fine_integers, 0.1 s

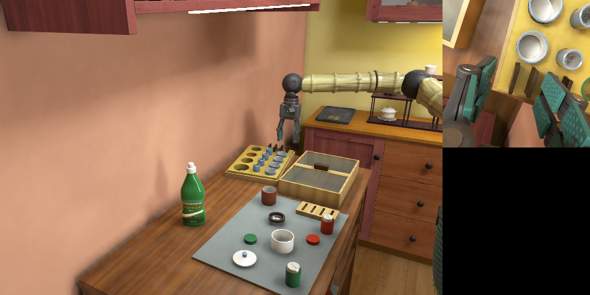R 795 -424 853, -2 13 -99, 98 18 0, 56. Camera 224 939 1408, 52 -77 -38, -83 -55 -2
79530,-42358,85329,-19509,-23351,-1304,5551

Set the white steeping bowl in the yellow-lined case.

78808,-40648,87366,-19540,-23386,-1202,7862
